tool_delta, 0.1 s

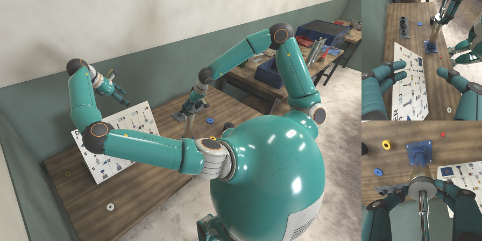R 86 621 797, -19 96 21, -80 -3 -60, 48, tips 0 -32 145, 12 31 146, -12 34 147. L -222 511 717, 55 77 34, 53 -1 -85, 57, tips 0 37 136, 12 -37 137, -12 -37 137. Base. Camera 921, 3 66 75, 100 -5 0

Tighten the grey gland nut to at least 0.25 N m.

R499499500501500501487t500502500i500499500m500499500 L500500500500500500499t500500500i500500500m500500500 B500500500
